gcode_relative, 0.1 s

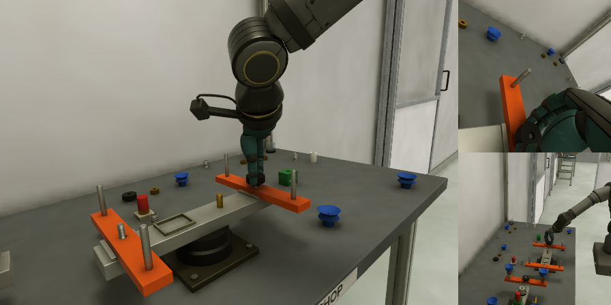R 471 118 97, 0 2 -100, 67 -75 -1, 23, tips 13 21 104, 18 57 105, 4 58 105. Base. Camera 159 423 247, 76 -61 -23, -64 -77 -6

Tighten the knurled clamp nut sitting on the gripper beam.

G91 G1 X0.4 Y-1.3 Z0.0 A-0.2 B0.2 C-11.4 S8.6
